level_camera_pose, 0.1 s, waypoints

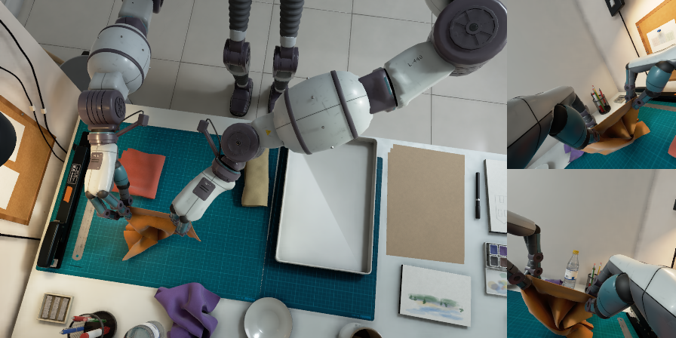R -305 903 167, 24 79 -56, -30 -49 -82, 0, tips 21 47 154, 31 63 155, 6 60 154. L -159 881 142, -32 90 -28, 50 42 76, 0, tips 24 -48 154, 30 -67 156, 5 -60 154. Base. Camera 1038, 1 96 29, 100 -1 0
R424726292524579444470451418000t500500500i500500500m500500500 L460720286468590472550542576000t500500500i500500500m500500500 B500500500

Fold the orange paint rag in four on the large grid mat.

R419713294524582447475453415000t502518494i499488496m500496498 L458710288469590470538540583000t498490497i500511497m500502499
